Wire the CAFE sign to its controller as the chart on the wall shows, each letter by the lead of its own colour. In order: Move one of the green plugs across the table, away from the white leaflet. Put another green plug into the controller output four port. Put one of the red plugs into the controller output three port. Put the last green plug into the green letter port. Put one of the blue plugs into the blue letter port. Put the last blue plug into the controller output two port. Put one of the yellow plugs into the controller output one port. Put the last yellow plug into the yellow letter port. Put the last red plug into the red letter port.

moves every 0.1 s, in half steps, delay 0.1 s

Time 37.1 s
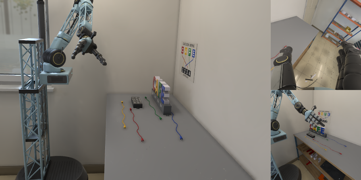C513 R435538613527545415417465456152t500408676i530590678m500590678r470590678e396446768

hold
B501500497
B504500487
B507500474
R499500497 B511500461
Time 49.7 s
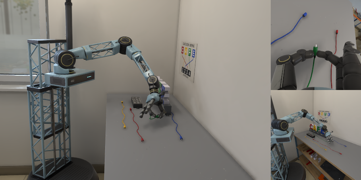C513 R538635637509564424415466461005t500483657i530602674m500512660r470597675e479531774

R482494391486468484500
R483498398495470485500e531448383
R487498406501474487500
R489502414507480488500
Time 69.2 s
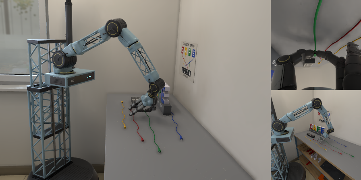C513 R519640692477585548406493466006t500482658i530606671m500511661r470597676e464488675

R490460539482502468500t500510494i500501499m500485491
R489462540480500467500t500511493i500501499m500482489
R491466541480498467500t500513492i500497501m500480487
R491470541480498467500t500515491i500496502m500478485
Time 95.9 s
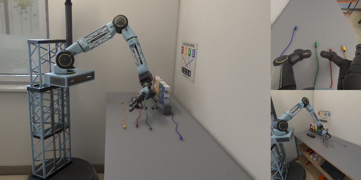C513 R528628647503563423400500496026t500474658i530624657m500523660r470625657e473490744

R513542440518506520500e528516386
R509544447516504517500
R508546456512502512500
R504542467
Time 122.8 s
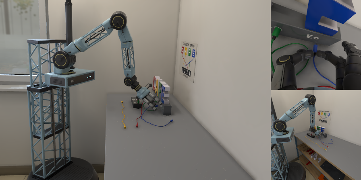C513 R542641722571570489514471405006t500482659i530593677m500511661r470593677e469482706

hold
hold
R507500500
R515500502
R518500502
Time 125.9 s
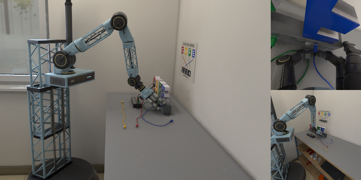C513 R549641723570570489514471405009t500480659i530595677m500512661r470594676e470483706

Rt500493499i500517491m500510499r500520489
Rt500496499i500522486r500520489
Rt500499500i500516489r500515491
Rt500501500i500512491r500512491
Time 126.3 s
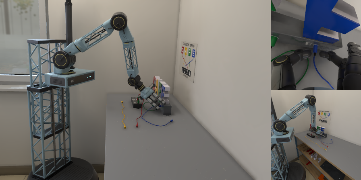C513 R549641723570570489514471405024t500474658i530611668m500521660r470611667e470483706

Ri500508493r500508493
hold
Ri500503497r500504496
Rr500503497
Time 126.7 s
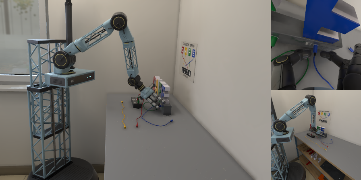C513 R549641723570570489514471405024t500475658i530623658m500523660r470620661e470483706

hold
R498498499t500499500
R489488498r500503497
R480478495
R472474488505506503500r500503497
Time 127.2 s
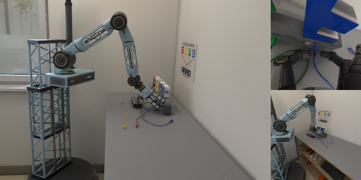C513 R548639722571570489514471405025t500475658i530624657m500523660r470619662e468481706

R472476481513514506500r500503497
R479480473521522508500r500506494
R482484468526526511500
R486488466529528513500
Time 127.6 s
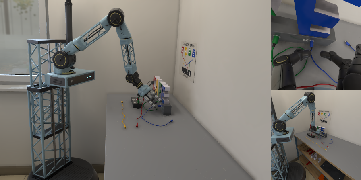C513 R543635719567573489506480402025t500475658i530624657m500523660r470617663e464476702

R490492466529530513500
R493494465529532513500
R498494466529530513500
R499494464529530513500
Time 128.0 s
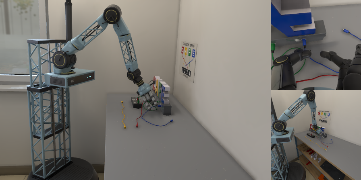C513 R540634711557582492482503402025t500475658i530624657m500523660r470619662e458471693

R500496462527532514500
R501498463527532514500
R505498465527532514500
R505500461526532516500
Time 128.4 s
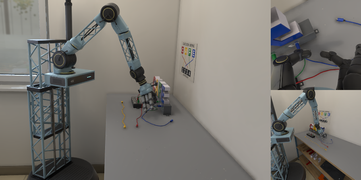C513 R540633704548588497460519410025t500475658i530624657m500523660r470619662e455470690

R507500462526532516500
R507498465525532513500
R509498463525534513500
R510498461524534515500e523508563
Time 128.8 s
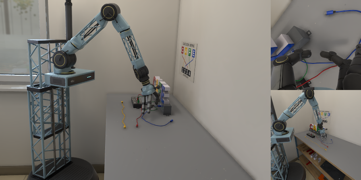C513 R541633696539592504438530428025t500475658i530624657m500523660r470619662e457469700

R513498463524532515500e524514552
R512502461522532514500e526520534
R512502461522534514500e525524517
R515502464524534515500e525528506
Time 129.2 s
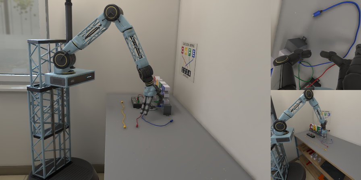C513 R543633689532594511420533451025t500475658i530624657m500523660r470619662e462472707

R515502464524534515500
R517504464525534513500
R517502464525534513500
R517502464525532513500
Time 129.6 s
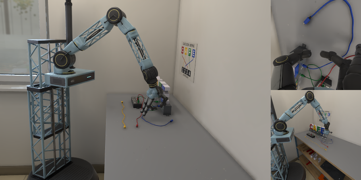C513 R547633682527594521407531479025t500475658i530624657m500523660r470619662e467479705

R519502465525532513500
R521504466525532513500
R521504469525534513500
R521504469525534513500
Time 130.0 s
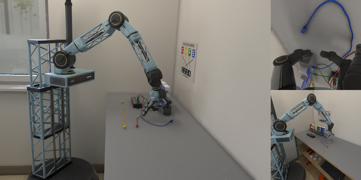C513 R551634675523592532403523506025t500475658i530624657m500523660r470619662e471486700

R521504469527532514500
R523506470527532514500
R525506471527532514500
R526508473526532516500
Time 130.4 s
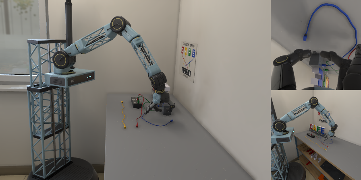C513 R556635669523588542406509533025t500475658i530624657m500523660r470619662e475495692

R528508473524532515500
R529512476523528512500
R526514481518522509500
R524520487513514506500
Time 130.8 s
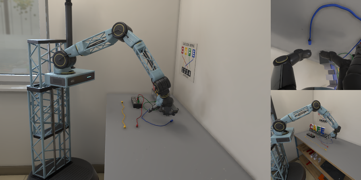C513 R561636664524583551414494550025t500475658i530624657m500523660r470619662e477503686

R520522494
R511516497502502501500
hold
hold
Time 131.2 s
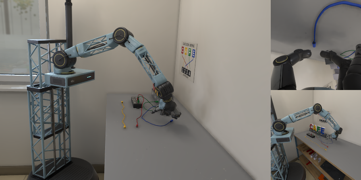C513 R565640663524581554418488555025t500475658i530624657m500523660r470619662e480510683

hold
hold
R502516504
R505532508499498497500
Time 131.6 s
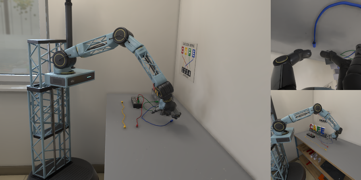C513 R565641663524581554418488555025t500475658i530624657m500523660r470619662e480511683

R507544511501496498500
R508542510501496498500
R505536508e511530505
R503526507
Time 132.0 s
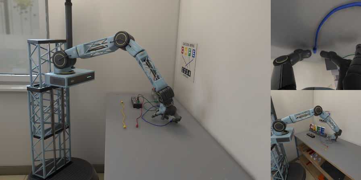C513 R566648665524580555416488553025t500475658i530624657m500523660r470619662e481516682

R501514505
R502506501498498499500
R500506500
R500506500500500500500
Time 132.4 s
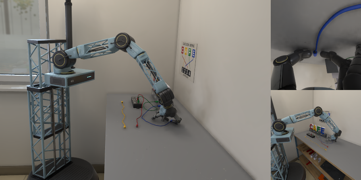C513 R567651665524580554416489553024t500476656i530624657m500523660r470619662e483519682

Rt500498502
hold
R499504502t500500502m500498500
Rt500503501m500495500
hold
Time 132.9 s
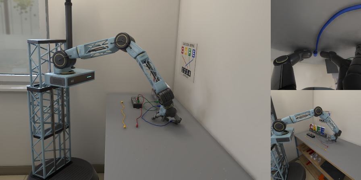C513 R567651665525580554416490553021t500476657i530624657m500521660r470619662e482518682

Rt500504501m500495500
Rm500495500
Rt500503501m500495500
Rt500503501m500495500
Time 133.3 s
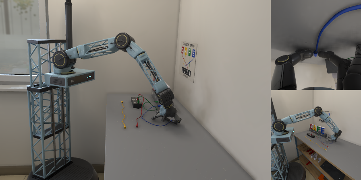C513 R567651665525580554416490553012t500480657i530624657m500515660r470619662e483518682

Rt500503501m500495500
Rt500504500m500495500
Rt500504500m500495500
Rt500502499i500499501m500495497r500505495
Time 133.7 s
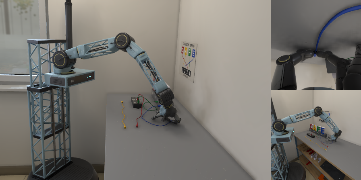C513 R567651665525580554416490553006t500482658i530624657m500511661r470619662e482518682

Rt500508495i500495505m500486490r500502498
Rt500513492i500493506m500477484r500499501
Rt500515491i500493506m500475482r500495504
Rt500517491i500492506m500474482r500495504
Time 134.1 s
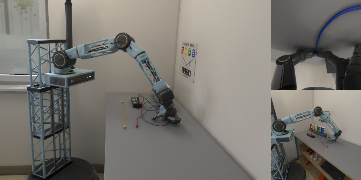C513 R567651665524580554416489553006t500482658i530621660m500511660r470616665e483519682

Rt500517490i500492506r500494504
Rr500495504
Ri500492506
Rr500495503
hold
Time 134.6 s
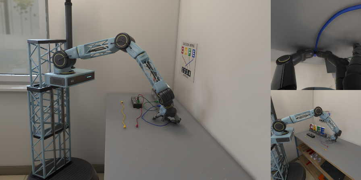C513 R566651665523580555416488553006t500482658i530619662m500511661r470609669e483519682

R499502502
R499498502i500492506r500497502
R502490501r500496502
R502482501
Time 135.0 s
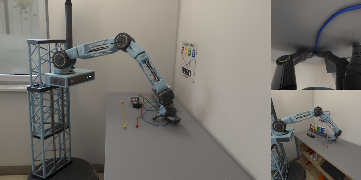C513 R566650665523580555416488553006t500482658i530617663m500511661r470604672e482518683

R501474503i500492505r500498501
R496464507t500515491i500492505m500476483r500497501
R492450514497498498500t500512493i500492505m500480487r500496502
R488436520490496496500t500509495i500492505m500486491r500495502
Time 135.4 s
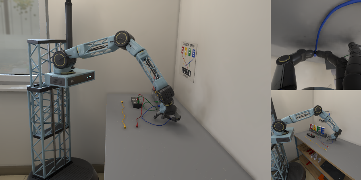C513 R566644666524580555416489553006t500482658i530607670m500511661r470600674e481511685

R483424532479494492500i500492505m500485491r500496502
R478416540471492489500i500494503r500497501
R474414550466488486500t500511494i500497501m500483489
R472420551463484484500t500512493m500481488r500499500
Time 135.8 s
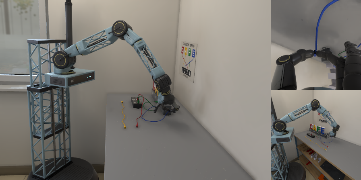C513 R562629673528586543413503550006t500482658i530598675m500511661r470595676e473489698

R470426552463482484500t500514491i500498500m500478485e443398594
R469430554463482484500t500515490i500497501m500476483e439408589
R469436558463480484500t500517489m500474481
R466440559464478485500
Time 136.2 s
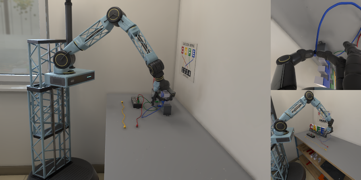C513 R557614683535591524410525535006t500482658i530595676m500511661r470594676e460469715

R465442561466476486500
R465446565467474485500
R463450571467474485500
R460456574470474484500
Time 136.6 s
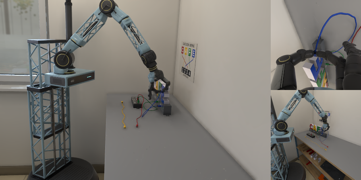C513 R550602696543590509410542511006t500482659i530595676m500511661r470594676e444455724

R457460579470472484500
R456466581470472484500
R456472581472474485500
R457480579472476488500e451472484
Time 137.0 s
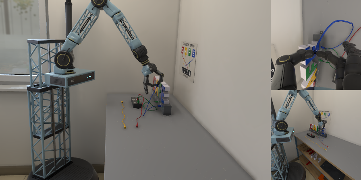C513 R541594712553585499416552483006t500482659i530595676m500511661r470594676e430446724

R454490582472478488500e462480509
R451496596470478488500e470488538
R448506604466480491500e482496552
R446516600462484493500e500504549
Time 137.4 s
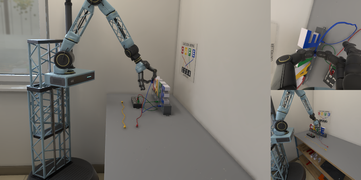C513 R532592730561579490425552459006t500482659i530595676m500511661r470594676e423443729

R448528593460488497500e524516545
R451536587458490500500e537526558
R456546583458494503500
R457554582457496504500
